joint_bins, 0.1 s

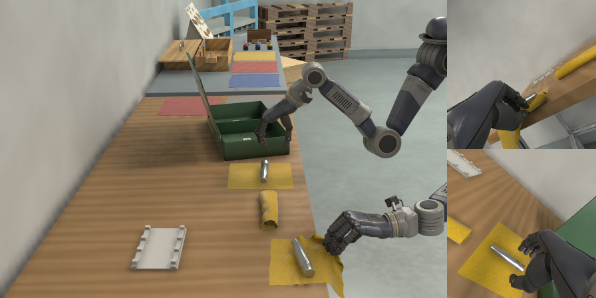R joints -23 42 16 92 -15 -95 1, 575 -117 952, -1 0 -100, 100 0 -1, 50, tips 15 14 124, 21 79 126, 4 79 125, -12 80 122, -28 81 109. L joints 72 -29 -28 110 73 -36 -90, 456 303 857, 71 12 -70, -69 -11 -72, 0, tips 16 -45 123, 24 -54 126, 4 -52 126, -13 -47 122, -28 -49 110. Torso joints 564. Base. Camera 621 1350 1542, 7 -92 -38, -100 -6 -4

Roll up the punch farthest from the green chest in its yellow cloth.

128 128 128 128 128 128 128 133 128 128 128 128 128 128 128 128 128 128 128 128 128 128 128 128 128 128 128 129 128 127 1 128 128 128 128 128 128 128 128 128 128 128 128 128 128 128 128 128 128 128
